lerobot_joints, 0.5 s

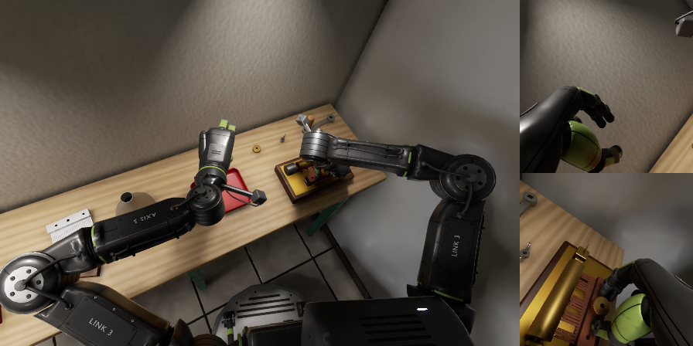R joints 121 19 -116 95 96 -104 143, 483 -149 90, 1 0 -100, 22 -98 0, 31, tips 15 24 125, 23 69 125, 6 70 125, -10 40 66, -22 39 60. L joints 114 57 -95 130 35 -64 78, 518 149 217, 64 -9 -76, -74 17 -65, 33, tips 15 -23 125, 23 -70 125, 6 -71 125, -10 -40 66, -22 -39 60. Torso joints 245. Base. Camera 111 175 799, 47 -15 -87, -12 -99 10
{"right_j1.pos": 121.1, "right_j2.pos": 18.6, "right_j3.pos": -116.1, "right_j4.pos": 94.7, "right_j5.pos": 96.5, "right_j6.pos": -103.8, "right_j7.pos": 143.1, "right_grip.pos": 32, "right_thumb_x.pos": 14.7, "right_thumb_y.pos": 23.8, "right_thumb_z.pos": 124.5, "right_index_x.pos": 23.3, "right_index_y.pos": 69.1, "right_index_z.pos": 125.4, "right_middle_x.pos": 6.0, "right_middle_y.pos": 69.7, "right_middle_z.pos": 125.4, "right_ring_x.pos": -9.8, "right_ring_y.pos": 40.5, "right_ring_z.pos": 65.7, "right_little_x.pos": -21.5, "right_little_y.pos": 39.1, "right_little_z.pos": 59.7, "left_j1.pos": 113.8, "left_j2.pos": 56.8, "left_j3.pos": -95.4, "left_j4.pos": 130.3, "left_j5.pos": 34.6, "left_j6.pos": -64.3, "left_j7.pos": 78.2, "left_grip.pos": 34, "left_thumb_x.pos": 14.8, "left_thumb_y.pos": -22.7, "left_thumb_z.pos": 124.6, "left_index_x.pos": 23.3, "left_index_y.pos": -70.5, "left_index_z.pos": 125.1, "left_middle_x.pos": 6.1, "left_middle_y.pos": -70.8, "left_middle_z.pos": 125.4, "left_ring_x.pos": -10.0, "left_ring_y.pos": -40.1, "left_ring_z.pos": 66.2, "left_little_x.pos": -21.7, "left_little_y.pos": -39.2, "left_little_z.pos": 59.7, "t1.pos": 245.3, "forward.pos": 0.0, "left.pos": 0.0, "turn_left.pos": 0.0}

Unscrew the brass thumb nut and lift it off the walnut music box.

{"right_j1.pos": 122.1, "right_j2.pos": 13.5, "right_j3.pos": -121.3, "right_j4.pos": 85.2, "right_j5.pos": 107.7, "right_j6.pos": -105.5, "right_j7.pos": 153.0, "right_grip.pos": 32, "right_thumb_x.pos": 14.1, "right_thumb_y.pos": 23.7, "right_thumb_z.pos": 124.6, "right_index_x.pos": 23.3, "right_index_y.pos": 69.0, "right_index_z.pos": 125.5, "right_middle_x.pos": 6.0, "right_middle_y.pos": 69.8, "right_middle_z.pos": 125.4, "right_ring_x.pos": -9.9, "right_ring_y.pos": 40.5, "right_ring_z.pos": 65.4, "right_little_x.pos": -21.0, "right_little_y.pos": 39.2, "right_little_z.pos": 59.5, "left_j1.pos": 113.8, "left_j2.pos": 56.8, "left_j3.pos": -95.4, "left_j4.pos": 130.3, "left_j5.pos": 34.7, "left_j6.pos": -64.3, "left_j7.pos": 78.2, "left_grip.pos": 34, "left_thumb_x.pos": 14.6, "left_thumb_y.pos": -22.2, "left_thumb_z.pos": 124.3, "left_index_x.pos": 23.3, "left_index_y.pos": -70.6, "left_index_z.pos": 125.2, "left_middle_x.pos": 5.9, "left_middle_y.pos": -70.7, "left_middle_z.pos": 125.7, "left_ring_x.pos": -10.0, "left_ring_y.pos": -40.2, "left_ring_z.pos": 66.3, "left_little_x.pos": -21.5, "left_little_y.pos": -39.2, "left_little_z.pos": 59.8, "t1.pos": 244.8, "forward.pos": 0.0, "left.pos": 0.0, "turn_left.pos": 0.0}
